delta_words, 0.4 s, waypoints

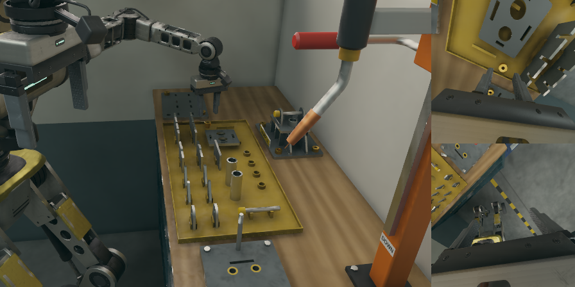R -204 258 499, 0 100 0, -27 0 -96, 110. L 0 588 1230, 0 100 0, -91 0 -42, 42. Base. Camera 653, 2 50 87, 100 -4 0

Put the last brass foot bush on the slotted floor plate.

R right 0 L right 1 down 38 near 1 tipaway 0 B500500500
